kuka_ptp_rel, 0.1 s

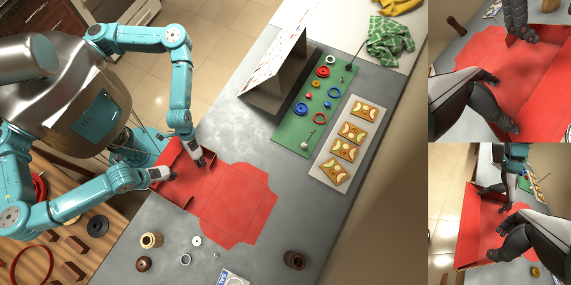R joints 111 31 -101 94 97 -60 10, 519 -76 103, -14 -16 -98, 57 79 -21, 45, tips 15 17 125, 21 78 126, 4 77 126. L joints 105 26 -106 90 83 -59 52, 541 75 35, -30 -1 -96, -91 30 28, 96, tips 14 12 122, 21 -106 124, 4 -105 126. Torso joints 268. Base. Camera 863 -93 984, -26 25 -93, 85 52 -10

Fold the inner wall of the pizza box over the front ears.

R: PTP_REL {A1 0.74, A2 0.28, A3 -0.73, A4 2.29, A5 -2.52, A6 0.42, A7 6.82}
R: GRIP(39.5)
R: SET_thumb({thumb_x 0.5, thumb_y 6.6, thumb_z -0.9})
R: SET_index({index_x 0.0, index_y -3.9, index_z -1.0})
R: SET_middle({middle_x 0.0, middle_y -1.9, middle_z -0.5})
L: SET_index({index_x -0.4, index_y 1.0, index_z 0.5})
L: SET_middle({middle_x -0.8, middle_y 1.3, middle_z -0.2})
